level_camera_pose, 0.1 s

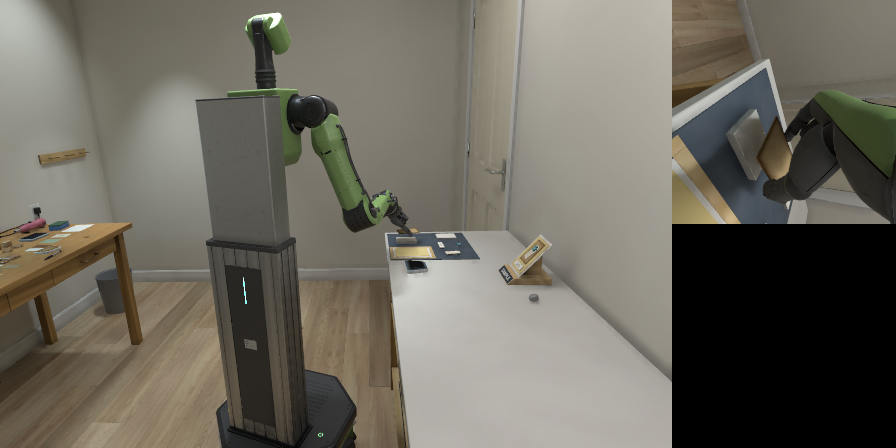R 272 505 1658, 67 74 6, -7 -2 100, 36, tips 15 11 124, 15 81 126, 6 43 70, -10 41 62. Base. Camera 561, -1 27 96, 100 4 0
R568626664567574506493498600036t500500500i500500500m500500500r500500500 B500500500

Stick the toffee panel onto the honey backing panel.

R569626654563577503499497600022t500504500i500496500r500500501
